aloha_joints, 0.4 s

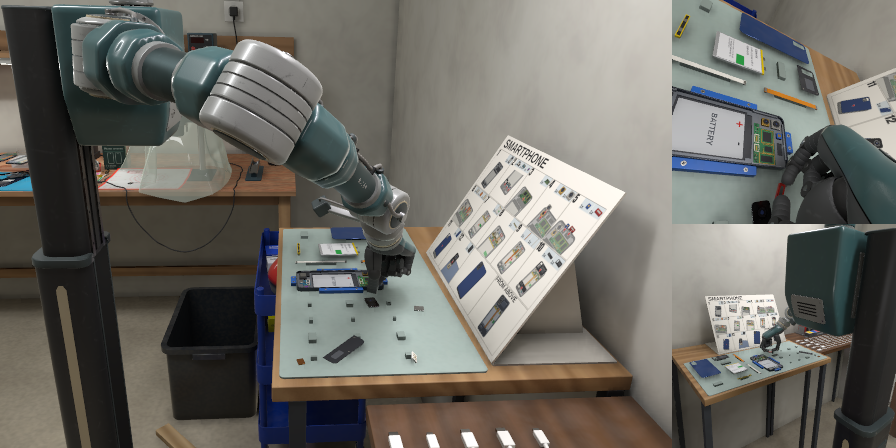R joints 85 53 -121 105 93 -22 -20, 466 -108 869, -4 2 -100, 44 90 0, 4, tips 18 33 106, 18 59 108, 6 44 64, -10 41 58, -22 42 52. Torso joints 766. Base. Camera 308 -979 1306, 9 94 -33, 100 -8 2
[1.491, 0.921, -2.106, 1.838, 1.629, -0.386, -0.342, 0.04, 0.018, 0.033, 0.106, 0.018, 0.059, 0.108, 0.006, 0.044, 0.064, -0.010, 0.041, 0.058, -0.022, 0.042, 0.052, 0.766, 0.000, 0.000, 0.000]

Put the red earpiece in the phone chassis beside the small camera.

[1.331, 0.746, -1.860, 1.623, 1.975, -0.695, -0.970, 0.00, 0.018, 0.036, 0.104, 0.019, 0.055, 0.106, 0.006, 0.044, 0.064, -0.011, 0.042, 0.057, -0.021, 0.041, 0.052, 0.765, 0.000, 0.000, 0.000]
